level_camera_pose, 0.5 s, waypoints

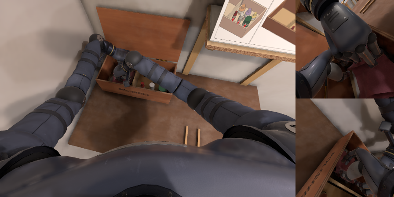R -132 601 389, 15 98 14, -97 12 21, 24, tips 15 27 125, 24 66 125, 6 66 125, -10 40 66, -22 39 59. L -113 601 481, 16 98 15, -97 13 20, 22, tips 15 -28 124, 23 -65 126, 6 -66 125, -10 -40 66, -21 -39 59. Base. Head -6 66. Camera 693, 0 91 41, 100 0 0
R467650347515598514403512521024t500500500i500500500m500500500r500500500l500500500 L472650370516598515403513520022t500500500i500500500m500500500r500500500l500500500 B500500500 E500500

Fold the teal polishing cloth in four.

R461629348502599515402499519025t500499500 L466629371503599515402500518022l500500499
